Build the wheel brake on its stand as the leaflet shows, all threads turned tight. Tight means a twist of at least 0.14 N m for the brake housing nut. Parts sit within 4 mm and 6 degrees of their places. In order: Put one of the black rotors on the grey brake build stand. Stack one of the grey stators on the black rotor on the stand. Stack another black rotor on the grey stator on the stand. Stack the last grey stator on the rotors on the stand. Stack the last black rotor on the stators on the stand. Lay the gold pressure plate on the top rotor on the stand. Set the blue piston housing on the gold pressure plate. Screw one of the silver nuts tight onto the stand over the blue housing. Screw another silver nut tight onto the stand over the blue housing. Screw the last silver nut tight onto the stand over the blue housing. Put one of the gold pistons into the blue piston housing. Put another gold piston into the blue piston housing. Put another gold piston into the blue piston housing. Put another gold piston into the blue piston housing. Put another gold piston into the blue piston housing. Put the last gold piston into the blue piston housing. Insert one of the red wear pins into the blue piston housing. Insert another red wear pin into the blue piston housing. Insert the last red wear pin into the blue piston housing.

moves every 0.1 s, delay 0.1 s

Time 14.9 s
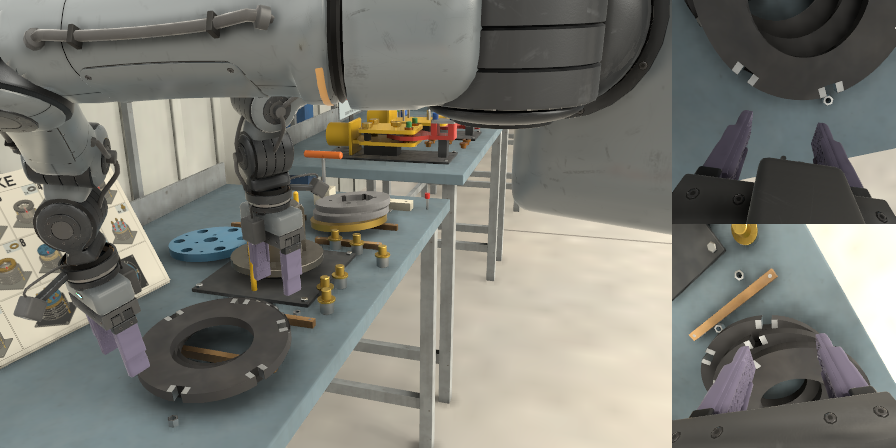C519 R471607483501600510571506430064e533504496 L425615437510598518571506430064e443511363

hold
hold
hold
R500511501 L501511502
R499522501499500500500 L502521504
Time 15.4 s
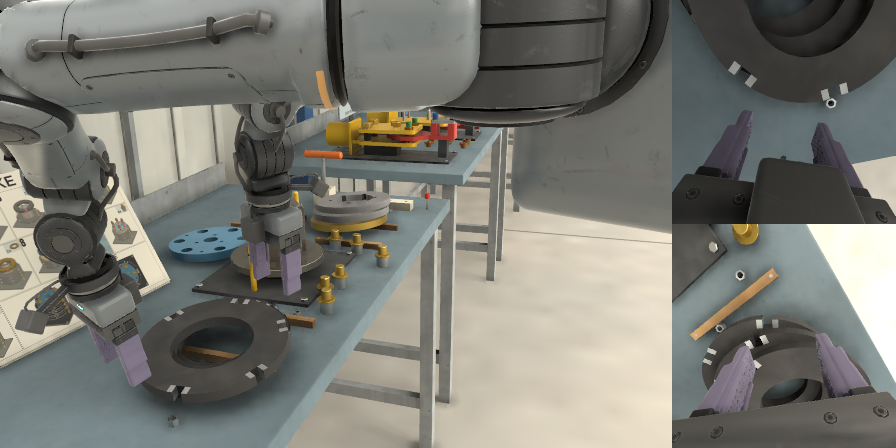C519 R471608484500599510571507430064e533505496 L425617437510598519571507430064e443513364

R501525501 L503524504
R500521502 L502519505
R497513499 L503511505
R494505495 L506503506
R493502492 L506499507
